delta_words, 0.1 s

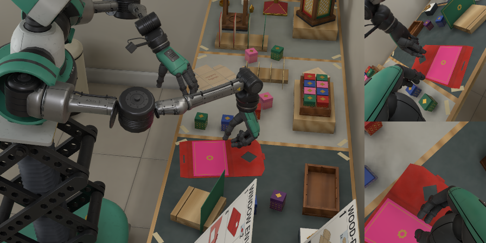R 122 1189 1385, -64 77 -3, 77 64 0, 16, tips 15 31 125, 24 62 126, 6 62 126, -10 40 66, -22 39 60. L -49 1111 1529, 0 100 -1, -79 0 61, 96, tips 15 12 123, 21 -106 124, 4 -106 125, -13 -107 122, -28 -104 102. Base. Camera 1262, -1 63 78, 100 2 0

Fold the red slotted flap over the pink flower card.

R up 2 open 1t500499500i500500500m500500500r500500500l500500500 L right 0t500499500m500500500 B500500500
